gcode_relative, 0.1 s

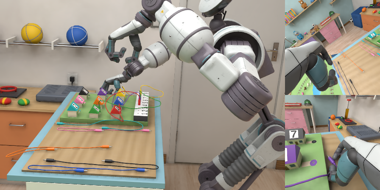R 729 -395 8, 20 44 -87, 91 -42 -1, 10, tips 24 37 133, 26 80 135, 9 55 93. L 519 450 406, 0 0 -100, -100 1 0, 8, tips 24 -39 133, 26 -79 135, 9 -54 93. Base. Camera 319 1790 688, 9 -96 -28, -99 -10 5

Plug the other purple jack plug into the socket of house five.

T1 G91 G1 X0.0 Y0.0 Z0.0 A0.0 B0.0 C0.0 S2.6
